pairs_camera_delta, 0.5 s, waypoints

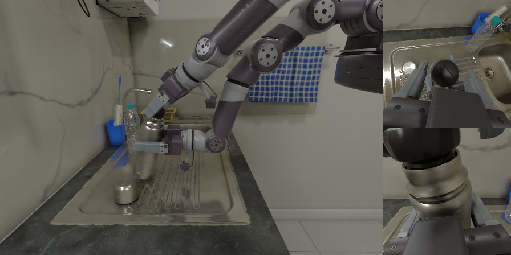R -151 37 648, -100 -2 1, 2 -45 89, 70. L -95 -55 600, -64 52 57, 42 -38 82, 72. Camera 364, -3 -95 -30

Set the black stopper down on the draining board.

R: position x=+0 y=+0 z=+0 grip=-10 | L: position x=+1 y=+6 z=+0 rotation rx=-1.0 ry=+0.9 rz=+8.6
